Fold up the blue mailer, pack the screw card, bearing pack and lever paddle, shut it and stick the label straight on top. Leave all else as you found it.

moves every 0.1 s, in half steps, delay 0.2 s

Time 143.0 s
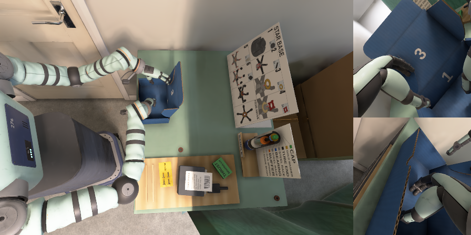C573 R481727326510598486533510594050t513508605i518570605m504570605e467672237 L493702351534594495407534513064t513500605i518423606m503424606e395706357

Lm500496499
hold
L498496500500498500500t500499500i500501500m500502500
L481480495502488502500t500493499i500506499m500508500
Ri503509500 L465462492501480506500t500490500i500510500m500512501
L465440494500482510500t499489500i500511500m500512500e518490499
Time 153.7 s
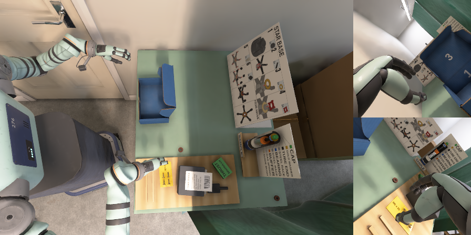C573 R491703257510599502597490523055t513505605i518573605m504573605e461654177 L454683367567574499426567501043t512489604i518433606m504433605e348709371

R522518467500510498500
hold
R498498500
hold
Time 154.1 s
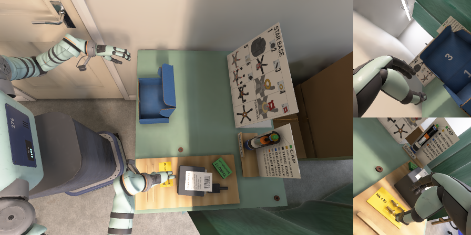C573 R498708248512599502599488511056t513505605i518573605m504573605e457653171 L454683367567574499426567501043t512489604i518433606m504433605e348708371

hold
hold
R500496502
hold
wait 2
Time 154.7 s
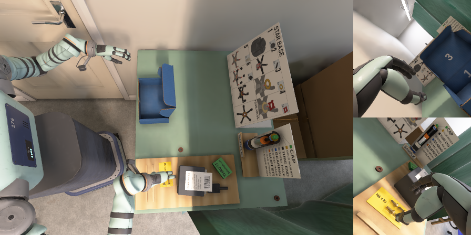C573 R498708248512599502599488511056t513505605i518573605m504573605e457653172 L454683367567574499426567501043t512489604i518433606m504433605e348708371

R508524501
R518550503500502500500t500509500i500494500m500497500
R516550501t500501500i500498500m500498500
R508538501t500508500i500495500m500497500
